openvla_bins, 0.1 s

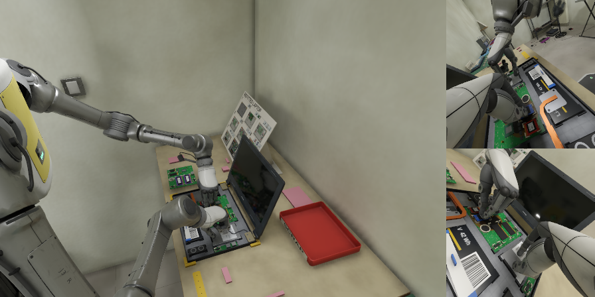R -22 287 929, 13 81 57, 75 -45 48, 4, tips 16 36 134, 17 66 136, 7 47 80, -11 43 71. L -67 215 1048, -2 89 47, -33 -44 83, 0, tips 18 -45 134, 18 -58 136, 7 -48 68, -11 -47 60. Base. Camera 1602, -6 -85 -52

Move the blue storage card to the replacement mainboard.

128 128 128 128 128 128 34 128 128 128 128 128 128 128 128 128 128 128 128 128 127 128 128 128 128 0 128 129 129 128 128 128 128 128 128 128 128 128 128 128 128
